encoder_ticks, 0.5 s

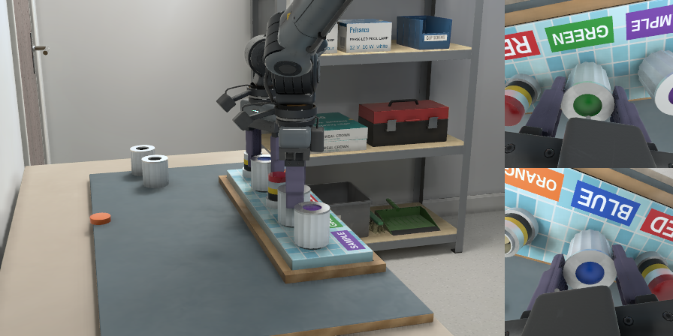R joints -21 -7 -56 84 61 -66 144, 138 48 96, -1 -1 -100, -50 87 0, 54. L joints 18 56 -90 110 -30 -51 -85, 138 241 96, -1 0 -100, 34 94 0, 54. Torso joints 748. Base. Camera 467 1295 474, -23 -93 -29, -97 24 -1
1806,1967,1413,3003,2748,1301,3692,54,2255,2681,1022,3302,1702,1471,1076,54,748,0,0,2048

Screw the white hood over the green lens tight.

1802,1957,1420,3000,2757,1313,3785,44,2258,2681,1021,3304,1701,1471,1068,49,747,0,0,2048
